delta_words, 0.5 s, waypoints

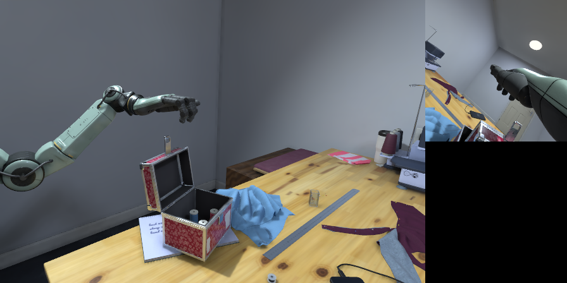R -80 186 759, 64 70 -32, 63 -71 -32, 0, tips 79 114 95, 30 97 126, 6 101 133, -18 94 127. Camera 484, 1 28 96, 100 -3 0

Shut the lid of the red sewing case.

R right 16 down 52 near 14 tipnear 8 cw 1 tipright 16t500500500i500500500m500500500r500500501
